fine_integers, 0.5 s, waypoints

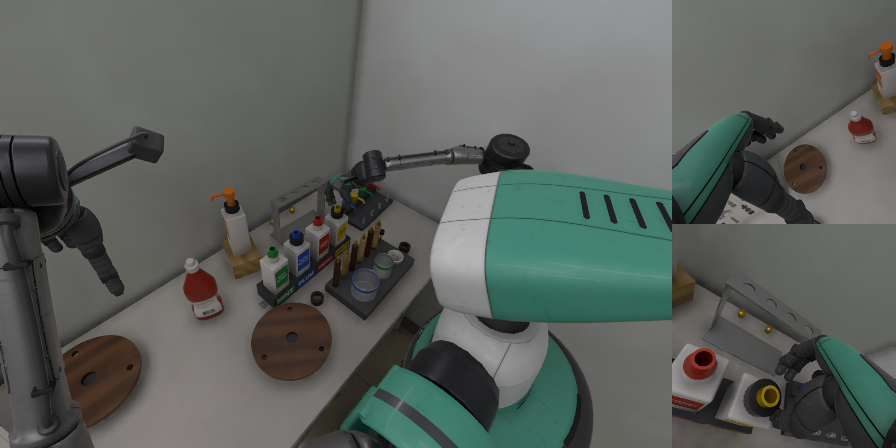R 551 -226 181, 0 0 -100, 99 -15 0, 38, tips 10 19 124, 24 72 125, 7 72 126, -10 40 66, -22 39 60. L 482 350 472, 0 -1 -100, -100 0 0, 96, tips 15 12 123, 21 -106 124, 4 -106 125, -13 -107 122, -28 -104 102. Base. Camera 97 348 800, 45 -57 -69, -74 -67 7
55097,-22649,18145,-23861,-20419,3,3820,973,1880,12359,2380,7185,12541,682,7216,12579,-960,4008,6563,-2164,3868,5972,48212,35017,47160,22164,-22173,48,9600,1504,1202,12308,2110,-10566,12423,398,-10620,12530,-1255,-10691,12154,-2815,-10437,10222,0,0,0

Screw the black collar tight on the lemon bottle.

54965,-22268,18160,-23849,-20411,26,5430,1672,1205,12454,2372,8059,12528,679,8051,12542,-960,4007,6574,-2149,3870,5980,48149,35192,47160,22162,-22173,77,9600,1504,1202,12308,2110,-10567,12423,398,-10620,12530,-1255,-10691,12154,-2815,-10437,10222,-13,12,9
